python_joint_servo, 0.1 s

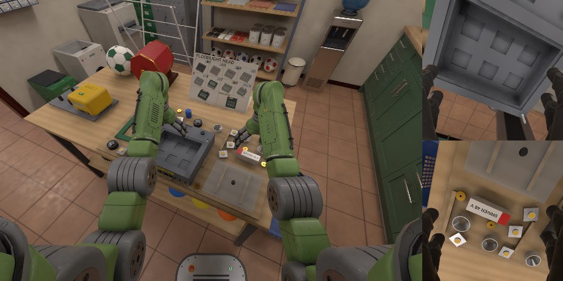R joints -2 0 85 24 125 142 37, 552 -176 202, 0 0 -100, 0 100 0, 126, tips 18 -74 147, 18 74 147, -18 74 147, -18 -74 147. L joints -1 18 66 25 126 140 -143, 606 191 201, 0 0 -100, 0 -100 0, 126, tips 18 74 147, 18 -74 147, -18 -74 147, -18 74 147. Torso joints 803. Base. Head 0 52. Camera 109 2 784, 62 0 -79, 0 -100 0
right.servo_j([-0.043, 0.001, 1.492, 0.425, 2.177, 2.474, 0.649])
right.gripper.move(0.126)
right.move_thumb(0.018, -0.074, 0.147)
right.move_index(0.018, 0.074, 0.147)
right.move_middle(-0.018, 0.074, 0.147)
right.move_ring(-0.018, -0.074, 0.147)
left.servo_j([-0.015, 0.321, 1.145, 0.437, 2.196, 2.449, -2.501])
left.gripper.move(0.126)
left.move_thumb(0.018, 0.074, 0.147)
left.move_index(0.018, -0.074, 0.147)
left.move_middle(-0.018, -0.074, 0.147)
left.move_ring(-0.018, 0.074, 0.147)
torso.move(0.803)
base.move(0.000, 0.000, 0.000)
head.move(0.002, 0.901)

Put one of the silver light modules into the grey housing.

right.servo_j([-0.042, 0.002, 1.490, 0.424, 2.178, 2.474, 0.648])
left.servo_j([-0.017, 0.322, 1.144, 0.437, 2.195, 2.449, -2.500])
base.move(0.033, 0.052, -0.076)
